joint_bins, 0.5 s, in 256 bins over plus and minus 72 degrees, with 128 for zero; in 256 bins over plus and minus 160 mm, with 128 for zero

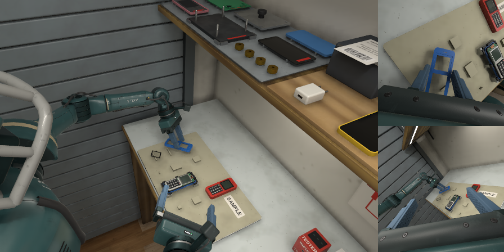R joints 21 18 -21 136 -125 65 16, 401 2 278, 46 87 -19, 78 -49 -39, 110. L joints 50 60 -50 67 -84 74 -42, 532 418 49, 22 -41 -88, -64 -74 19, 47. Torso joints 440. Base. Camera 252 -339 832, 30 70 -65, 93 -37 2

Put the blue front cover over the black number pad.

128 128 128 128 128 128 128 255 124 138 127 156 119 117 163 103 128 128 128 128
